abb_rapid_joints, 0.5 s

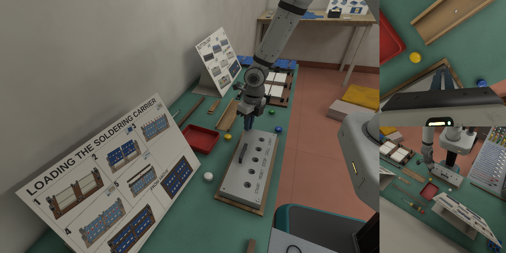R joints 10 36 126 -1 18 24, 476 -71 851, 2 -1 -100, -55 -84 0, 7. Torso joints 539. Base. Camera 451 613 1370, 30 -73 -61, -94 -33 -6
MoveAbsJ [9.6,35.5,125.7,-0.7,17.8,24.4], vmax, fine, tool0;
g_MoveTo 7.3;
Set_torso [538.6];
Set_base [0.0,0.0,0.0];

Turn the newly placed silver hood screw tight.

MoveAbsJ [9.6,35.5,125.8,0.1,18.4,86.7], vmax, fine, tool0;
g_MoveTo 0.0;
